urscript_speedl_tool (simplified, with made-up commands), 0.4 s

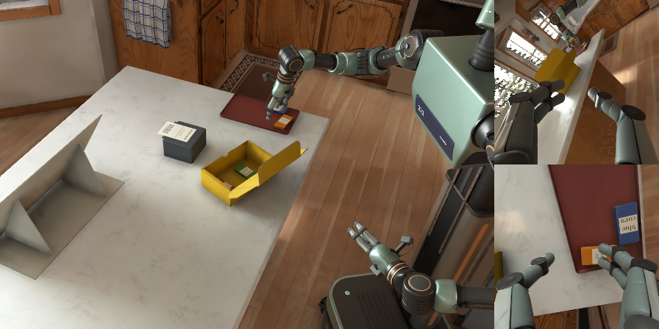R 149 1071 1472, -15 99 7, 53 2 85, 66, tips 0 -42 145, 12 40 146, -12 40 146. L 339 984 828, -36 22 91, 63 77 7, 34, tips 0 26 145, 12 -25 147, -12 -25 146. Base. Camera 2073, 3 67 74, 100 -4 0

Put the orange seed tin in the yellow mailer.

right: speedl(in_tool([-0.040, 0.073, 0.017, -0.03, -0.11, 0.03]), a=5)
right: rq_move(72)
right: set_thumb([0.000, -0.029, 0.000])
right: set_index([0.000, 0.032, 0.000])
right: set_middle([0.000, 0.029, 0.000])
left: speedl(in_tool([0.001, 0.000, 0.000, 0.00, 0.00, 0.00]), a=5)
left: rq_move(185)
left: set_thumb([0.000, 0.000, 0.000])
left: set_index([0.000, 0.000, 0.000])
left: set_middle([0.000, 0.000, 0.000])
set_base([0.000, 0.000, 0.000])
